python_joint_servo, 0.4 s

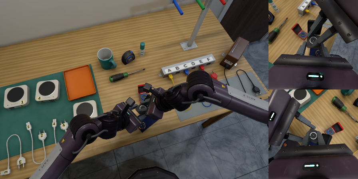R joints 60 33 -68 104 -66 -22 -98, 487 21 128, 23 47 -85, 88 -47 -2, 25. L joints 30 46 -45 115 -52 -24 -118, 475 37 114, 37 -60 -71, -85 -53 0, 47. Torso joints 730. Camera 257 99 815, 42 -7 -91, -16 -99 1
right.servo_j([1.041, 0.574, -1.185, 1.808, -1.152, -0.379, -1.702])
right.gripper.move(0.025)
left.servo_j([0.516, 0.795, -0.786, 2.004, -0.910, -0.422, -2.057])
left.gripper.move(0.047)
torso.move(0.730)

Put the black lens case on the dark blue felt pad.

right.servo_j([1.012, 0.607, -1.185, 1.843, -1.091, -0.400, -1.742])
right.gripper.move(0.014)
left.servo_j([0.516, 0.795, -0.787, 2.004, -0.910, -0.423, -2.057])
left.gripper.move(0.035)
